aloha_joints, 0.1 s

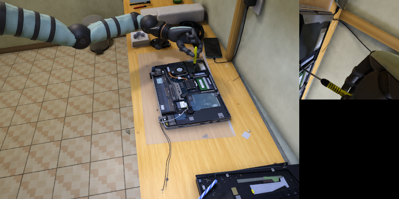R joints -24 47 47 66 -11 -89, 712 0 121, 20 -96 -18, 98 20 -2, 4, tips 14 36 124, 21 55 125, 5 55 125, -12 43 56, -28 40 51. Torso joints 223. Base. Camera 495 -667 610, 2 69 -73, 99 -12 -8
[-0.422, 0.826, 0.824, 1.150, -0.187, -1.548, 0.04, 0.014, 0.036, 0.124, 0.021, 0.055, 0.125, 0.005, 0.055, 0.125, -0.012, 0.043, 0.056, -0.028, 0.040, 0.051, 0.223, 0.000, 0.000, 0.000]

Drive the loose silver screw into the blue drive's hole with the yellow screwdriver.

[-0.422, 0.823, 0.824, 1.152, -0.191, -1.547, 0.00, 0.020, 0.069, 0.108, 0.019, 0.036, 0.116, 0.005, 0.039, 0.115, -0.012, 0.043, 0.057, -0.028, 0.040, 0.051, 0.223, 0.000, 0.000, 0.000]
